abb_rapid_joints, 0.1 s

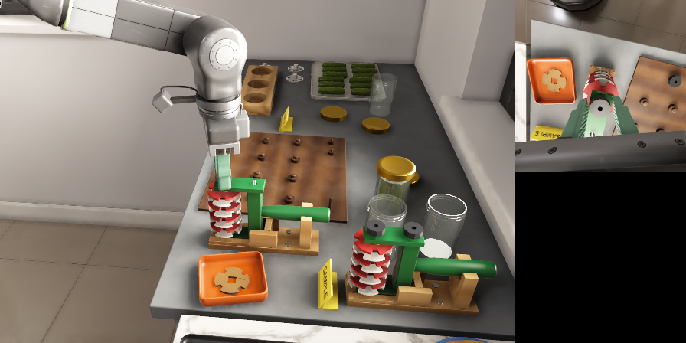R joints 28 41 70 0 69 15, 527 -319 144, 0 0 -100, 68 74 0, 33. Torso joints 426. Base. Camera 28 -770 596, 67 50 -55, 60 -80 -1
MoveAbsJ [27.7,40.8,70.3,0.0,69.0,15.0], vmax, fine, tool0;
g_MoveTo 33.4;
Set_torso [426.4];
Set_base [0.0,0.0,0.0];

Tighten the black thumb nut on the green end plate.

MoveAbsJ [27.7,40.9,70.1,-0.1,69.2,-11.5], vmax, fine, tool0;
Set_base [-0.1,0.0,0.0];
